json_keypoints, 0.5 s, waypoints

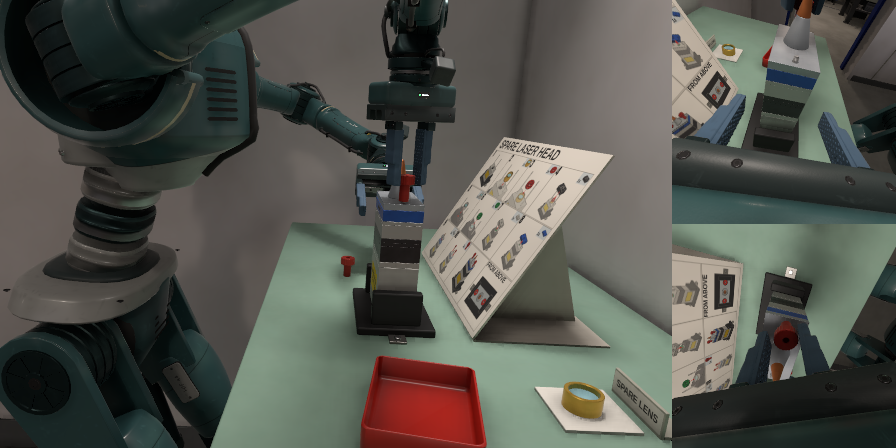R 378 -44 220, 1 0 -100, -89 -46 -1, 32. L 377 93 148, 0 -94 -35, -100 0 -1, 84. Base. Camera 276 -717 304, 1 97 -22, 100 0 5
{"right": {"points": [376.5, -43.7, 340.4, 400.8, -32.1, 220.6, 354.8, -55.7, 220.2]}, "left": {"points": [376.2, 205.1, 190.1, 324.9, 92.6, 147.7, 428.5, 92.7, 148.5]}, "base": [0.0, 0.0, 0.000]}

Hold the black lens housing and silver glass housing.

{"right": {"points": [377.3, -44.6, 340.3, 392.3, -33.0, 220.5, 364.8, -55.1, 220.1]}, "base": [-0.1, 0.0, 0.000]}
